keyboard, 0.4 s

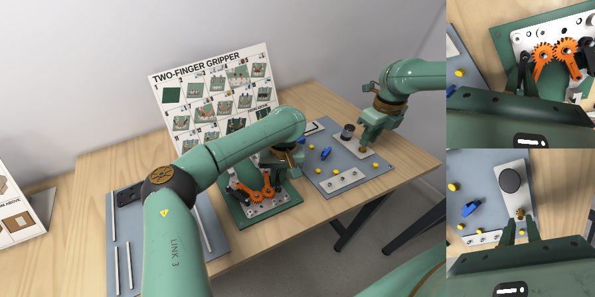R 396 496 471, 0 100 0, 93 0 38, 23. L 107 527 373, 0 100 1, -100 0 6, 13. Base. Camera 556, -7 72 69, 99 10 0

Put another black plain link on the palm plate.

L> r1 w1 z15
